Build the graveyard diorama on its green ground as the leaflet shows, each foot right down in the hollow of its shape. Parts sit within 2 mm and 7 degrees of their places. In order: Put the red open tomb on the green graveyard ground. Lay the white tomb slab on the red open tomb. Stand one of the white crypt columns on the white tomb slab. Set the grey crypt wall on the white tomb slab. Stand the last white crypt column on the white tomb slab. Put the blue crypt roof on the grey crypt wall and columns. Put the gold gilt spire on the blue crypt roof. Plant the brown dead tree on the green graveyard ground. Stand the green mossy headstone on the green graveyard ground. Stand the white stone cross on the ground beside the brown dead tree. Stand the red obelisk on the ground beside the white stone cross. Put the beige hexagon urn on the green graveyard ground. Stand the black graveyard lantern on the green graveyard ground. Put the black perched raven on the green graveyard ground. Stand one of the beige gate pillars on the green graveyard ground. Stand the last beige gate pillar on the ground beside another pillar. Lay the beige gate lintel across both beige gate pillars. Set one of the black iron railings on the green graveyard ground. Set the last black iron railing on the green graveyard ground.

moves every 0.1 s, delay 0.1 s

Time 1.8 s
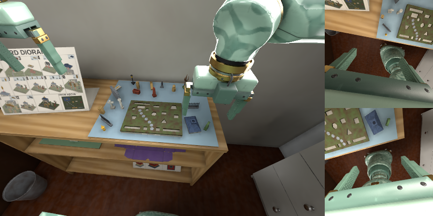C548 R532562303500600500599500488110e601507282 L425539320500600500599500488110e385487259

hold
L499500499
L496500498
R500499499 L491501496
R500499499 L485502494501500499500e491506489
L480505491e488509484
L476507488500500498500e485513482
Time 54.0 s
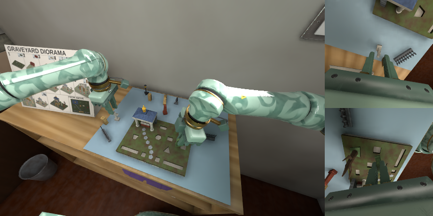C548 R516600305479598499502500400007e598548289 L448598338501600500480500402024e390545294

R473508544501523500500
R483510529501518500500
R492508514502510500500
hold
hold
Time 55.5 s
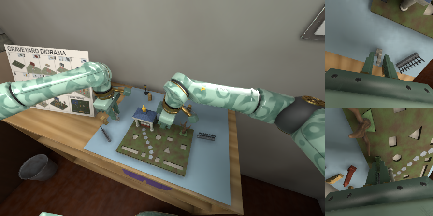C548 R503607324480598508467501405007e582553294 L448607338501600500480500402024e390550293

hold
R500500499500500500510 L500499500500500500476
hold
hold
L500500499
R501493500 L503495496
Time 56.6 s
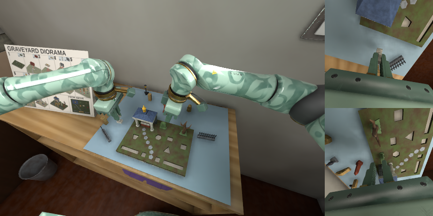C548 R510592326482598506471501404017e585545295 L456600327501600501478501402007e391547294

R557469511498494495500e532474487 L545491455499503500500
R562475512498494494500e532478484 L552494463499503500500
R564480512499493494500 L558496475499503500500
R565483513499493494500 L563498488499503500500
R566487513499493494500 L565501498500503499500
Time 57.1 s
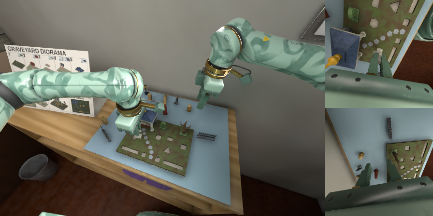C548 R541578331490599503482501402039e602531288 L482596308500600500473500404007e406543305

R565490514499493494500 L565504505500503499500e563507517
R557494512499494494500 L555508505e554512509
R543499508499495495500 L539512503501502499500e537513503
R527501505500496496500 L522510501
L508506500
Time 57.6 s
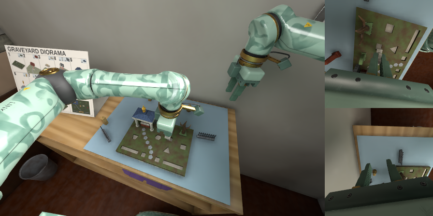C548 R570575337499600500493500400039e612524279 L510601310501600499468500405007e437547313

R503500500
hold
L500500499
R499499500 L500501499
L500502500
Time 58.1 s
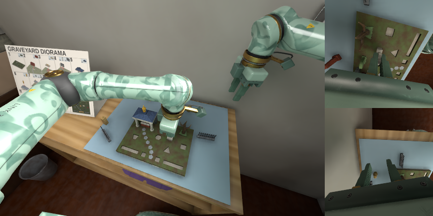C548 R571576337500600500494500400039e613524279 L510601310501600500469500405007e437547313

L499504500
L499505499
L500506499
L500505500
L500503500
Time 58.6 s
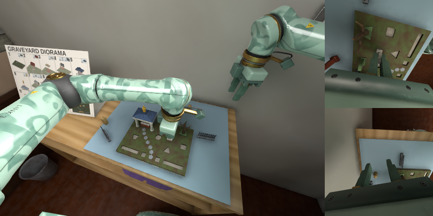C548 R570575337500600500494500400039e612524279 L510604310501600500468500405007e437549313

hold
hold
L500500500500500500510
hold
hold
hold
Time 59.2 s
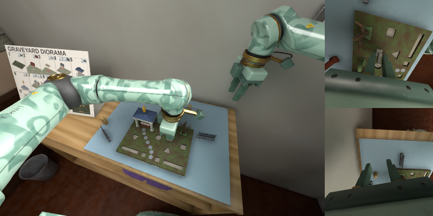C548 R570575337500600500494500400039e612524279 L510604310501600499468500405017e437550312

L500493499
L500481499
L499467507500497500500
L497456518500490500500
L495461535500483500512
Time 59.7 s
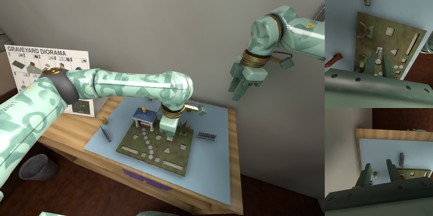C548 R570575337500600500494500400039e612524279 L510597311501600500470500405017e437544313

L494480551500478500500
L493500560500476500500e504503501
L493514562500476500500
L494520552500479500500
L495518538501482500500
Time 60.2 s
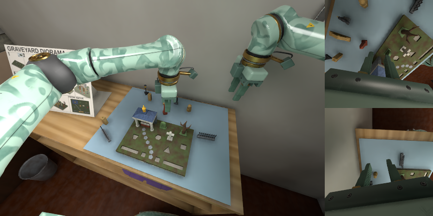C548 R570575337500600500494500400039e612523279 L507590339501600499511498401029e439539314

L497513521501488500500
L498507509
L500503501501499500500
hold
hold
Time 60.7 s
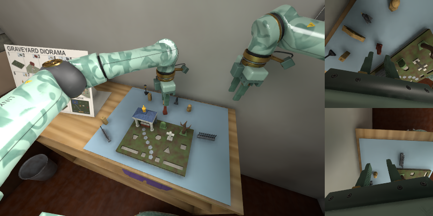C548 R570575337500600500494500400039e612523279 L506595347501600499525499403029e441541314

L500513500500501500500
L500525499500502500500
L500527499
L501520499501501500500
L500511499
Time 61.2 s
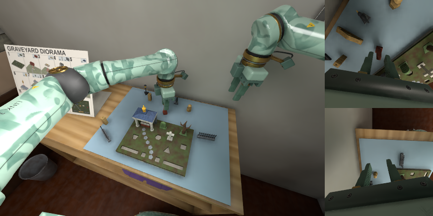C548 R570575337500600500494500400039e612523279 L506603347501600499523499403029e441546313

L500504499500500500471
L500501500500500500500
hold
L500500499
R499500500500501500500 L500498498
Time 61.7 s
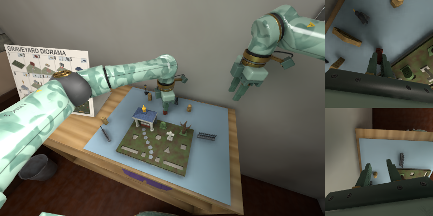C548 R570575337500600500494500400039e612523279 L506606347501600500523500403010e442548313

R491500504500507500500 L500488494500503500500
R480501508500514500500 L500476487500506500500
R465507515500521500500 L500466471500510500500
R454516520500525500500 L499462454499514500500
R450525522500526500500 L502464444499516500500
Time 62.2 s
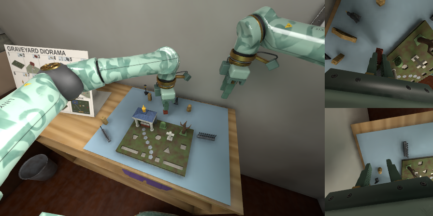C548 R560577342500600500471500404039e606525284 L506596339501600501512500401010e438543313

R452531521501526500500 L509470439499517500500
R458538519501524500500 L522480439499518501500
R466542515501520500500 L533492443499518501500
R477538510501515500500 L536513452499517500500
R488529505501509500500 L532531462499516500500
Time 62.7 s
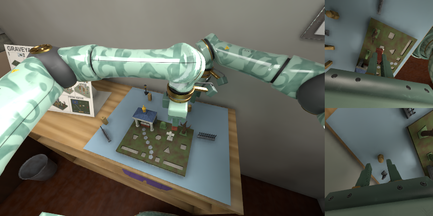C548 R539596352501600499435500424039e585536295 L516586309501600500481500402010e441533314

R496515502501504500500 L521537475499511499500e522534497
R499505500 L510532488500506499500e510530496
L502518496e501517498
Le500506499
hold
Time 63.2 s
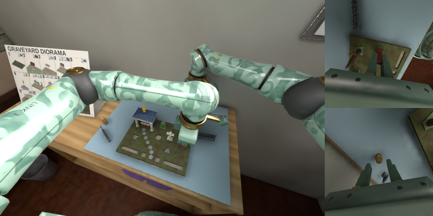C548 R537602353501600500431501428039e581541296 L523600301501600499468500405010e451545313

hold
R500514500500503500500 L500502500501500500500
R500527500500505500500 L500503500
R500529499e498522498 L500505499501500500500
R500521499e499517498 L500505499
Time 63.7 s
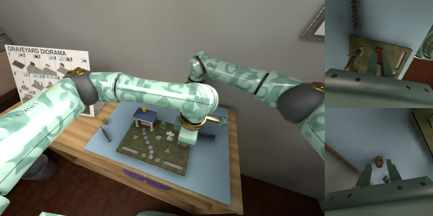C548 R537610353501600500428500431039e580547296 L523601301501600500468501405010e451546312

R500512499 L500505499
L500504500
R500501500 L500502500
hold
hold
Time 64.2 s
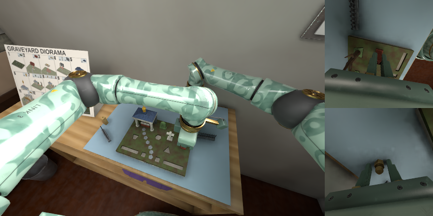C548 R537613353501600500428501431039e580549296 L523603301501600500468501405010e451548312

hold
R500499499500501500461 L500501500500500500510
hold
R500499500
L500499499
L500492499
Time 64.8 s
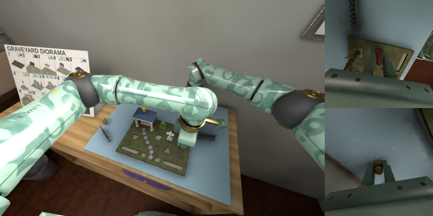C548 R537613353501600500427501431021e580549296 L523603301501600500468501405020e451548312

L500480499
L496467506500494500500
L490460518500482498500
L482463534499472497510
L475475547499467496500
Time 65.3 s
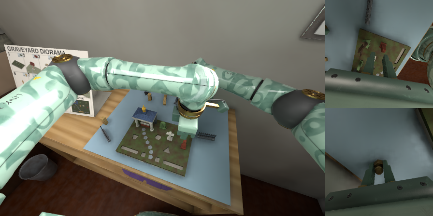C548 R537613353501600500427501431021e580549296 L520589306503600501484501401020e448538314

L471486555500466496500e465493499
L470492558501467496500e469499498
R500492498500503500500 L469495558501467496500
R499480497500508500500 L469498558502468496500
R497464490500519501500 L469500559502468497500
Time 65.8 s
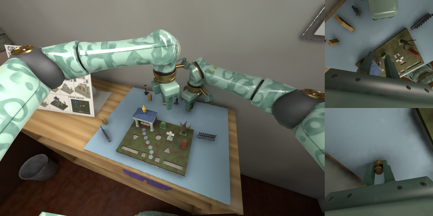C548 R537612353501600500425501434021e580549296 L505584335509600504543499410030e432533313

R495452478500532501500 L469502559503469497500
R495449466499543500500 L469504558503469497500
R494453456499549500500 L468506559504468497500
R492462452499551500500 L468510559505466498500
R489472452499551500500e512503495 L470515556505466499500
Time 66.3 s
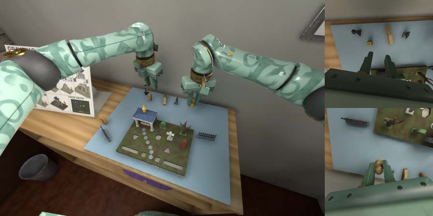C548 R534589338500600501400500495021e590540294 L489586367510599513586498448030e428534313

R483480457498551500500e500509500 L475519547505468499500
R476487462498552500500e490509504 L482521534504474499500
R467494470499552500500e481506507 L490516519503483500500
R459502476500552500500e471504510 L497507507503492500500
R455511483499551500500e465506510
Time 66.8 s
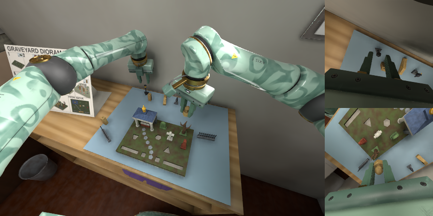C548 R522581319500600501436499577021e589542294 L479595385503598521600498491030e436538313

R453521488499551500500e461511509
R456534491500550500500e463520505
R464547492501546501500e470533499
R475549493501537501500
R487541495500524501500
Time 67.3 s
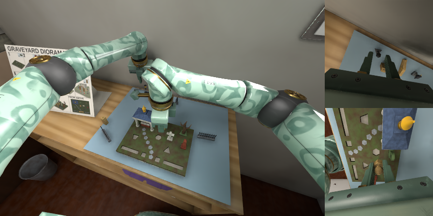C548 R499600313501600500522500598021e568554296 L479595385503597522600498492030e436539314

R496528498500513501500
hold
hold
R500499499
hold
R500501499 L500505499
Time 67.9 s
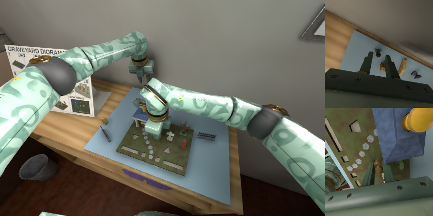C548 R498607313500600500533500594021e568560295 L479595385503597522600498492030e436539314

R500502500 L500515499499501500500
R499504500 L499520499
R499505500 L500517499
R500505499 L500511499
R500505499
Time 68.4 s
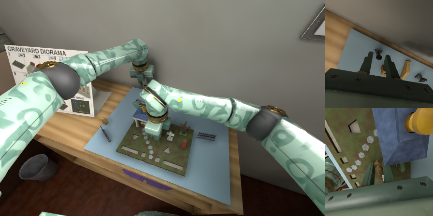C548 R498609313500600500533500594021e567561294 L479602385503598521600498491030e436542313

R500505500 L500502500
hold
hold
R501500499
hold
hold
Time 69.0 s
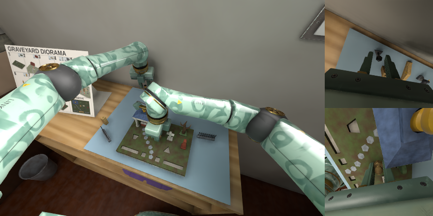C548 R498611313500600500533500594021e567562294 L479604385504598521600498491030e437543313

hold
hold
L500499499
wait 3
R500500499500500500510 L500499499500500500469
hold
hold
R500499500
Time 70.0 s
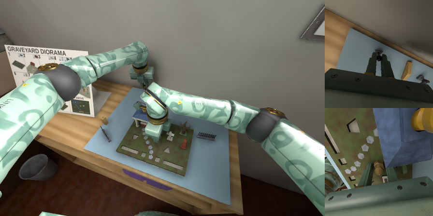C548 R498611313500600500533500594031e567562294 L479604385504598521600498491012e436543313

R501493500 L501492498501502500500
R502483499 L502479495501504500500
R509469497 L506466484500510500500
R520457496 L511457468499517500500
R532453494 L516457454500522500500
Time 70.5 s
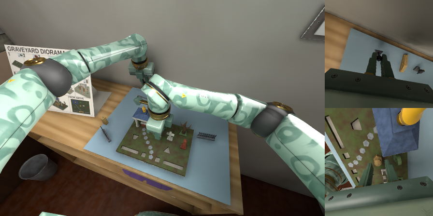C548 R502599312499600500533500594031e572555296 L481591378507597521597498477012e429537313

R541455492500500499500 L518461444500523500500
R547461491500500499540 L519469439499523500500
R551466491500500499540 L521474437498524501500
R554471490499500500540 L522480435498524501500
R556476490499500500540 L522485434499524500500
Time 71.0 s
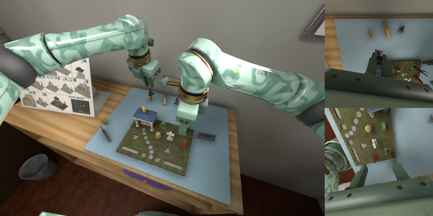C548 R523581308500600501533499594071e589545293 L490576351514597519582500443012e418531310

R550483490499500499539 L521491432499525500500
R538491492 L522498431499525500500
R523498495 L522507432499525500500
R510500499 L521516435499525500500
R503500500 L519529441499524500500
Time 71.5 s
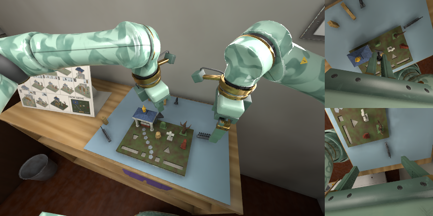C548 R543575305500600500533500594110e608540283 L501575317520597512550500413012e417528310

L516542450499523500500
L511546464499518500500
L506540479499512500500
L503528490499506500500
L501512496500503499500
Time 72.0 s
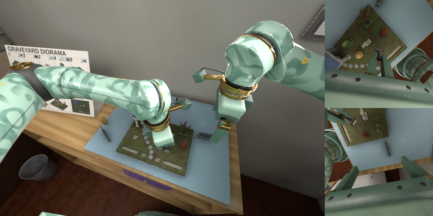C548 R543575305500600500533500594110e609540283 L507595298522597504521499402012e424542312

L500502499
L500499500500500500500
hold
hold
L499502499501500501500
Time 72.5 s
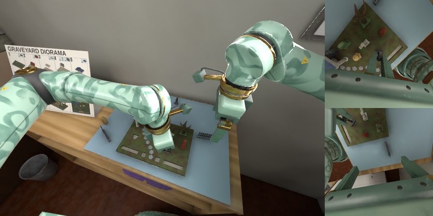C548 R543576305500600500533500594110e608540283 L507597297523597503519499402012e424544311

L499504499
L499505500501500501500
L500505500
L500505500
L500504499
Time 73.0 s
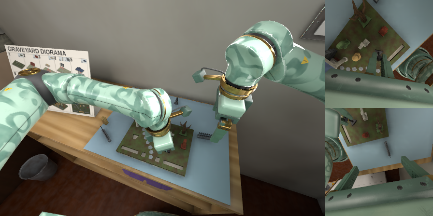C548 R543576305500600500533500594110e609540283 L507599298521598505519500402012e425546311

L500502499
hold
L500500500
hold
L500500500500500500510
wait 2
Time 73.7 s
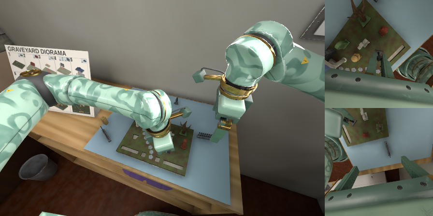C548 R543576305500600500533500594110e609540283 L507600298521598505519500402022e425546311

hold
L500498499
L500487499
L501476503500499500500
L504473521500490500500
L509478540500481500507
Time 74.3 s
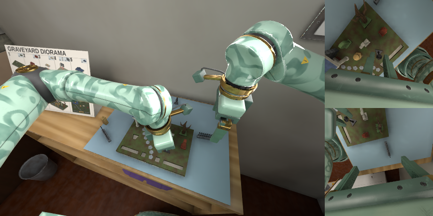C548 R543575305500600500533500594110e609540283 L507595298521598505520501402022e425542312

L512488555500477500500
L514497561500478499500e514501503
L514504563500479499500e517507503
L513507564500479499500e523508503
L513510564501479500500
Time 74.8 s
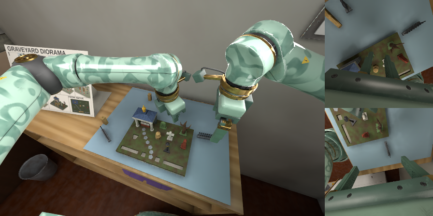C548 R543575305500600500533500594110e609540283 L513590325519598511554499416029e431538313

L513512563501478499500
L513516561501478499500
L512518558502478499500
L509519543502482500500
L506517529502486500500
